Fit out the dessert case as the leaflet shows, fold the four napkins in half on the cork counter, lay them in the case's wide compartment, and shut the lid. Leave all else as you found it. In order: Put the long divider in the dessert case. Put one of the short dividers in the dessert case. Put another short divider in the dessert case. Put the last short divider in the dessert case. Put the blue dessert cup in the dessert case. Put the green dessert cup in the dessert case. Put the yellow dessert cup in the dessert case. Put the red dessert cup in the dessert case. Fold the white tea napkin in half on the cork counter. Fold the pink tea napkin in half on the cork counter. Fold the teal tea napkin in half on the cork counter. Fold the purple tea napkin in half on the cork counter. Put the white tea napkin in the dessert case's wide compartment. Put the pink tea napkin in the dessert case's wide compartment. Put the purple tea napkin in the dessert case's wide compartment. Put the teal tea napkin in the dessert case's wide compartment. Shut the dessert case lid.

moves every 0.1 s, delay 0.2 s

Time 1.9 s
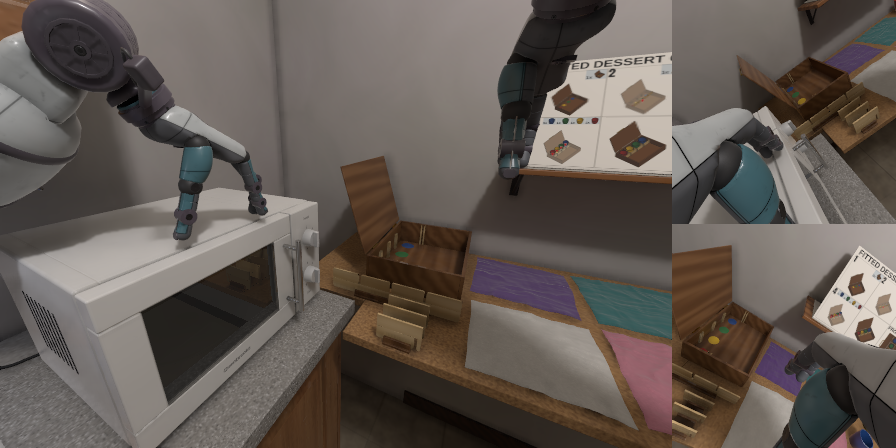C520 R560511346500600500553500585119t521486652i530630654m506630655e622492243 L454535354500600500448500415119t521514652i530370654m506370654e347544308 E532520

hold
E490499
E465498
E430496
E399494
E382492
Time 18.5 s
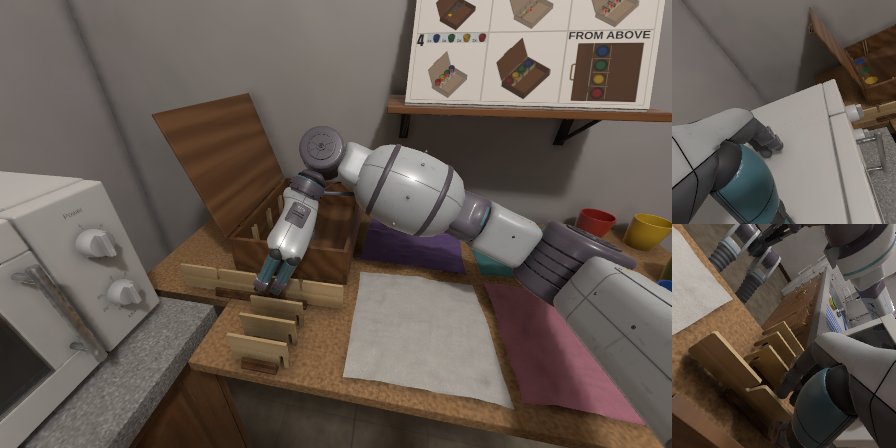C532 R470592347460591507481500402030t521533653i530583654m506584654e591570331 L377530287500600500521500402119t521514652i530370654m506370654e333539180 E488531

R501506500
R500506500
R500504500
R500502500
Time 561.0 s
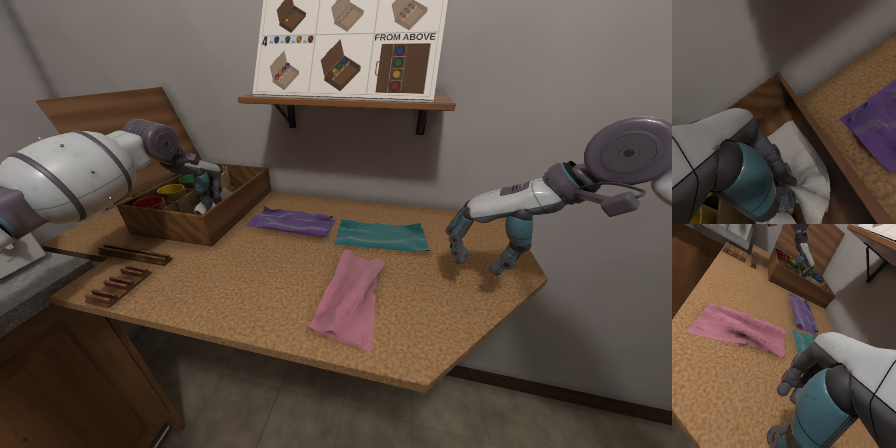C532 R566581348500600500420500560040t521528653i530588655m506588654e657554250 L404595433499600502478502403000t520456654i530439654m506441654e359557301 E510532

L500504499499501501500
L500508498
L500509498e499499500
L500508499
L500504499
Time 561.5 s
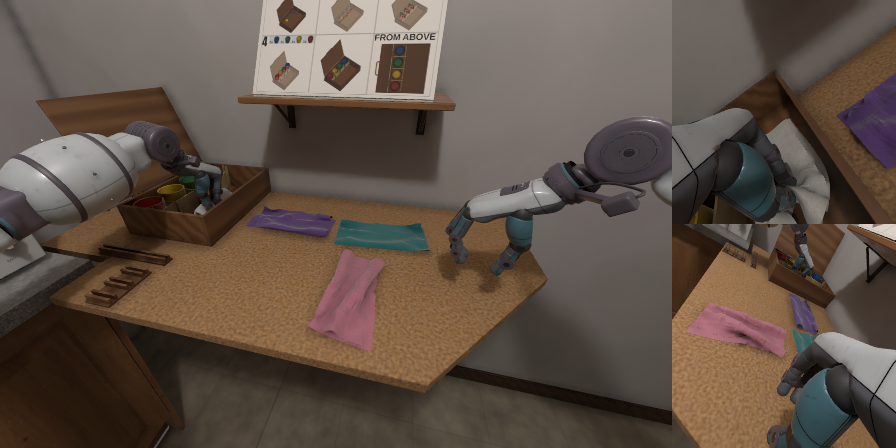C532 R566581348500600500420500560040t521528653i530588655m506588654e657554250 L404597433498600501477501403000t520456654i530439654m506441654e360558301 E510532

hold
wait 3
L499501500
hold
L500501500
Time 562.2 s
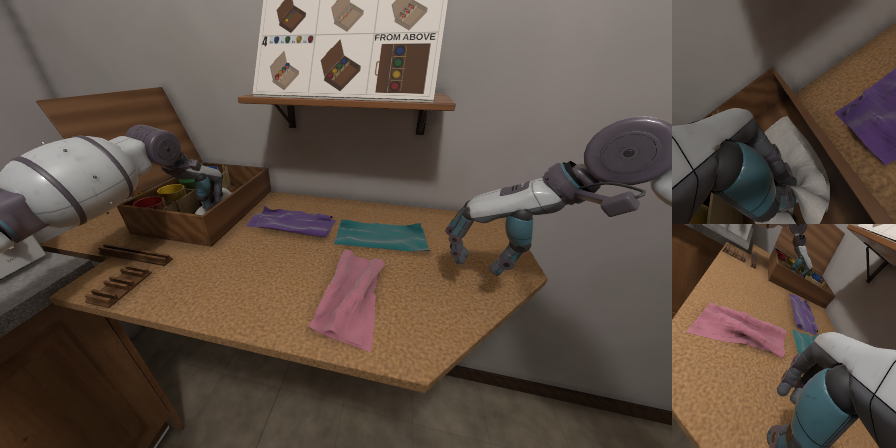C532 R566581348500600500420500560040t521528653i530588655m506588654e657554250 L404599432498600501477501403000t520456654i530439654m506441654e359558300 E510532

L500501500
hold
L500501500
L500502500
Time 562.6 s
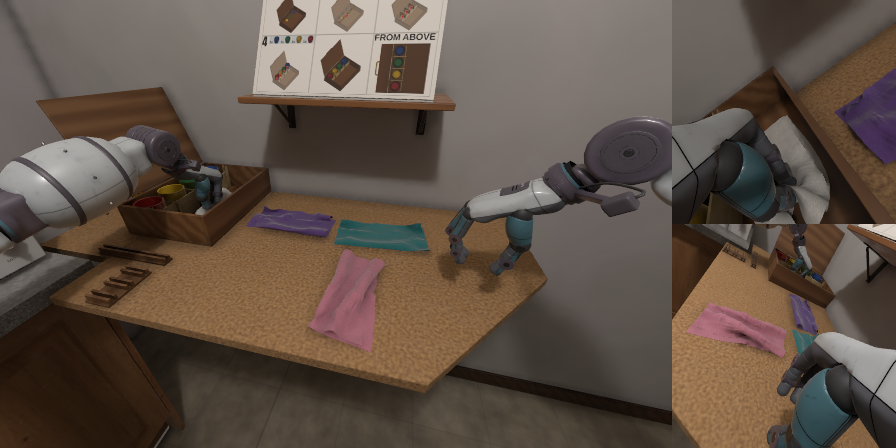C532 R566581348500600500420500560040t521528653i530588655m506588654e657554250 L404599432498600501477501403000t520456654i530439654m506441654e359558300 E510532

hold
hold
hold
hold
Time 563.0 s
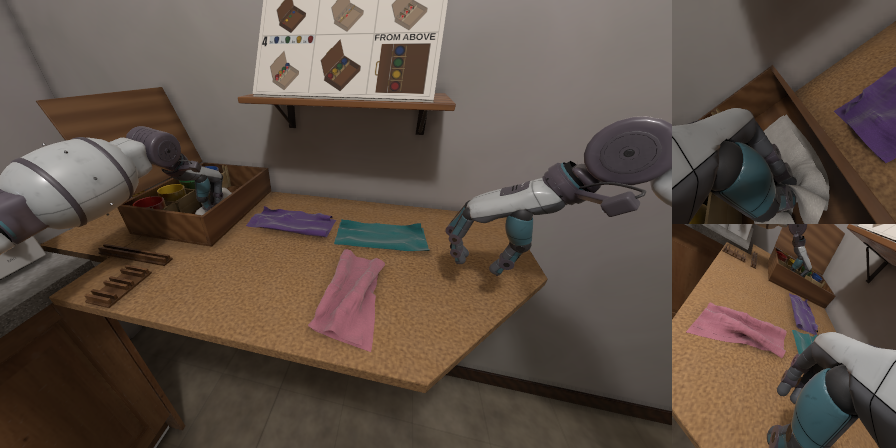C532 R566581348500600500420500560040t521528653i530588655m506588654e657554250 L404600432498600501477501403000t520456654i530439654m506441654e359558300 E510532

hold
L500501500
hold
L500502500
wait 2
L500500499t502487496i500506498m500499499
L499500498t501504499i500486502m500482502
L499499497t501524500i500469502m500459504
L499499497t501532500i500458501m500460501
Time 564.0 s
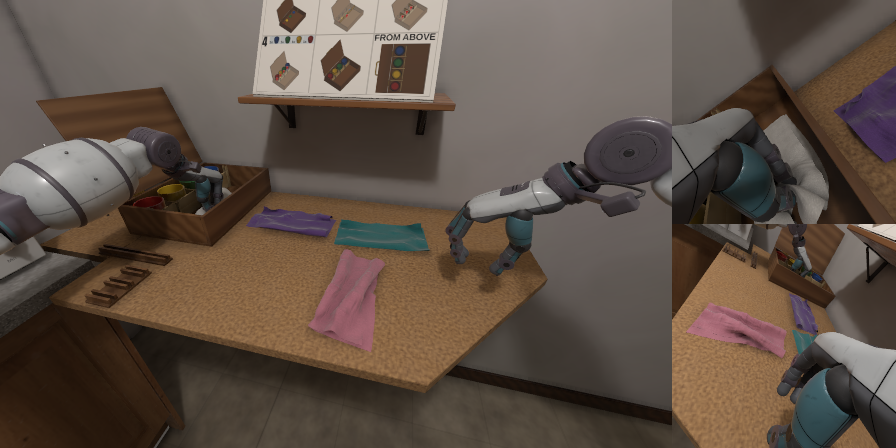C532 R566581348500600500420500560040t521528653i530588655m506588654e657554250 L404600432498600501477501403000t520456654i530439654m506441654e359558300 E510532

L499499497i500470498
L499500497i500483497
L499500496i500495498
L500500496i500498499
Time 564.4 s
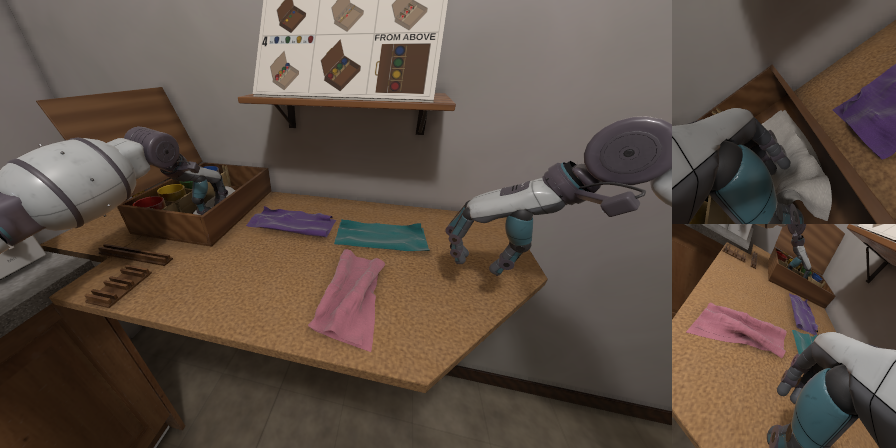C532 R566581348500600500420500560040t521528653i530588655m506588654e657554250 L403600431498600501477501403062t521483654i530401656m505400656e358558299 E510532

L500500496
L500500497
L499501497
L498501497
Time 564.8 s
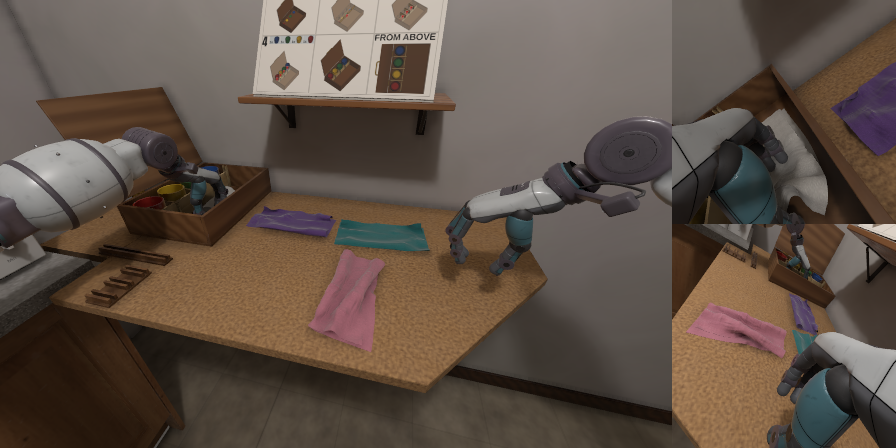C532 R566581348500600500420500560040t521528653i530588655m506588654e657554250 L403600429498600501477501403070t521488653i530397654m505397655e357558298 E510532

L498501497
L499501497
L500502496
L499502496
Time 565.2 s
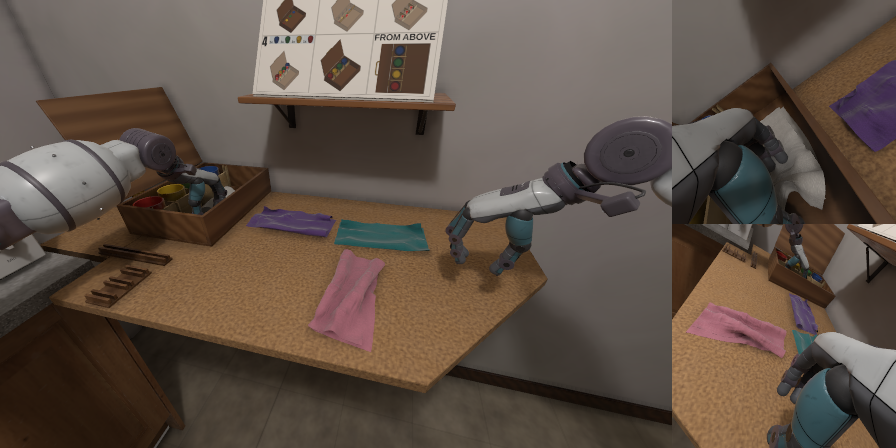C532 R566581348500600500420500560040t521528653i530588655m506588654e657554250 L402600428498600501477501403071t521488653i530397654m505397655e356558297 E510532

L499502497
L499502497
L499502497m501500499
L499502496
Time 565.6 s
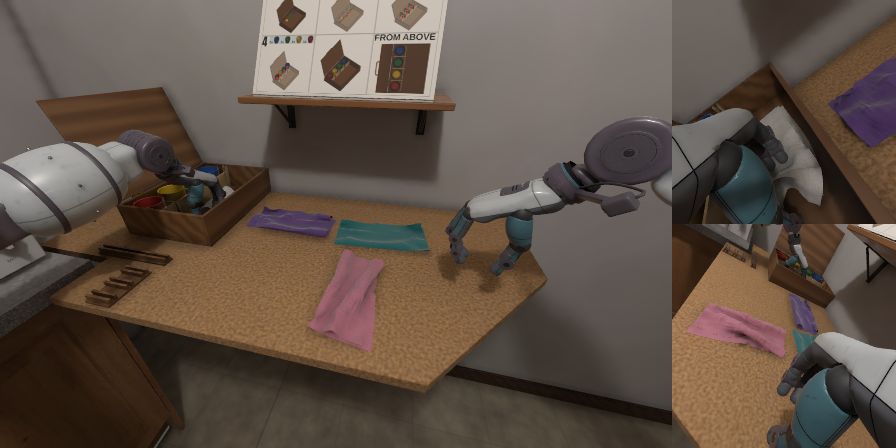C532 R566581348500600500420500560040t521528653i530588655m506588654e657554250 L402601427498600501477501403071t521488653i530397654m505397655e355558295 E510532

L499502496
L499502496
L499502496
L499502496
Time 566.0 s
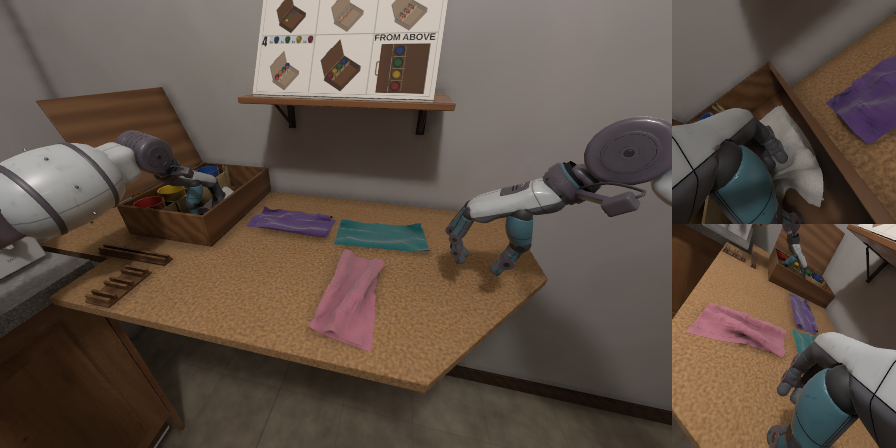C532 R566581348500600500420500560040t521528653i530588655m506588654e657554250 L402601425498600501477501403070t521487653i530396654m506397654e354558294 E510532

L498502497t501501500i500501500
L498502497
L499502497
L499502496t500502500
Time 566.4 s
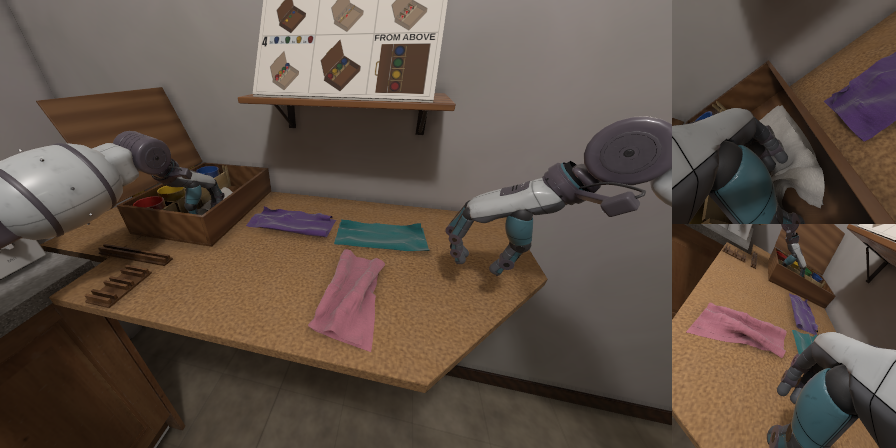C532 R566581348500600500420500560040t521528653i530588655m506588654e657554250 L402601424498600501477501403070t521487653i530396654m506397654e353558293 E510532

L499502496
L499502496
hold
Lt500502501
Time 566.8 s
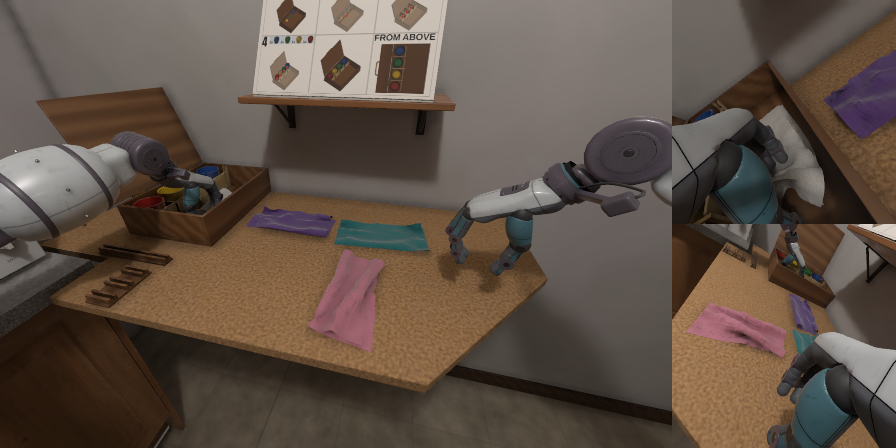C532 R566581348500600500420500560040t521528653i530588655m506588654e657554250 L401601422498600501477501403070t522487653i530396654m506397654e352558292 E510532

Li500501501
hold
Lt500503500
L499503499
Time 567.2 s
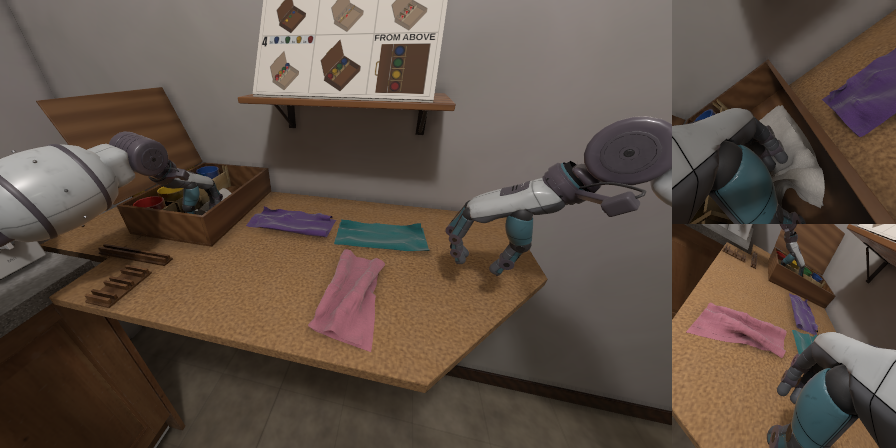C532 R566581348500600500420500560040t521528653i530588655m506588654e657554250 L401601422498600501477500403070t522487654i530397655m506397654e351558292 E510532

Lt500497499i500502499m500501500
L500498500t500491499i500506499m500503500
L499494500499499500500t501487499i500508499m500504500
L499488501t500502500i500498500m500499500
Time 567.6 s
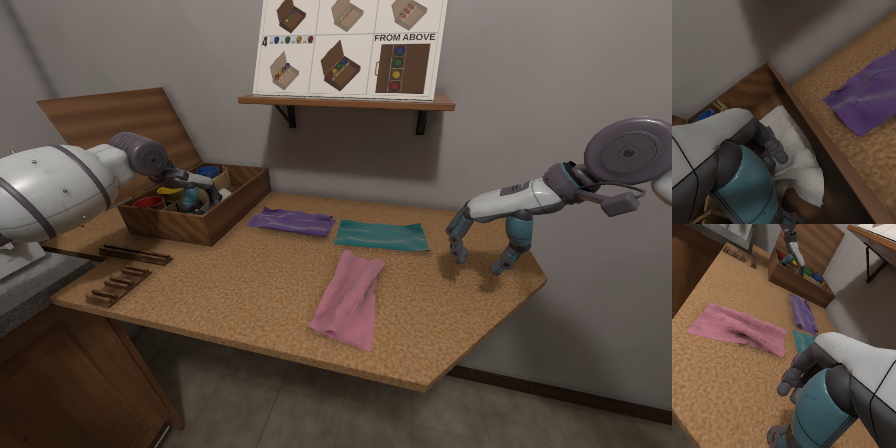C532 R566581348500600500420500560040t521528653i530588655m506588654e657554250 L401601422498600501477501403070t521487653i530398655m506397654e351558291 E510532

L500485501
L501489501
hold
hold
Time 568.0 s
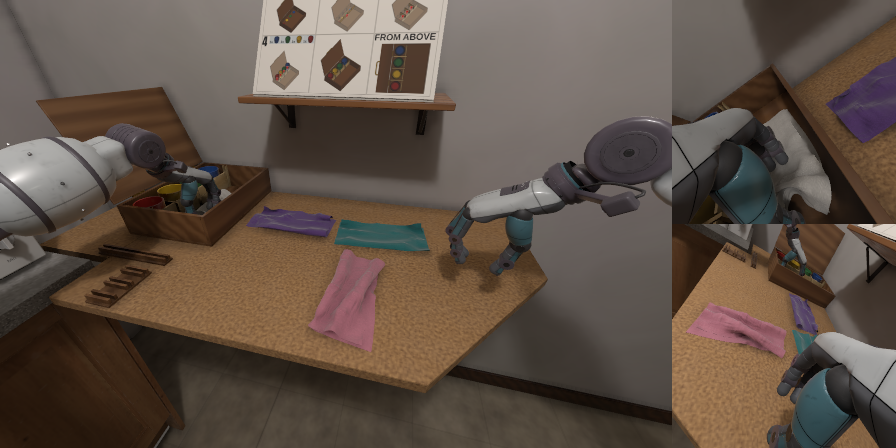C532 R566581348500600500420500560040t521528653i530588655m506588654e657554250 L401596422498600500478500403067t521485653i530398655m506397654e352557292 E510532

L500494501t500502500i500498500m500498500
L500487501t500504500i500496500m500496500
L501478501t500504500i500496500
L501474501
